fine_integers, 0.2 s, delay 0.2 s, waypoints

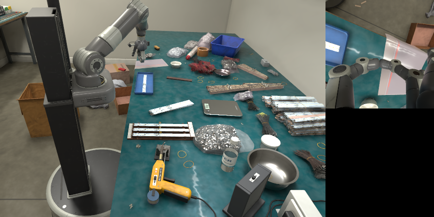R 454 560 73, 0 9 -100, -6 99 9, 0, tips 0 -12 158, 30 112 167, 0 8 160, -30 111 168. Base. Camera 40 -1093 727, 30 79 -54, 95 -32 5
45438,56012,7349,-985,31364,1389,0,0,-1195,15830,3034,11243,16684,0,773,16048,-3034,11060,16794,0,0,0

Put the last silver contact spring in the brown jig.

44444,50011,11349,5281,30771,1333,80,0,-1065,15719,3034,11365,16600,0,498,15885,-3034,11053,16800,23,-5,4
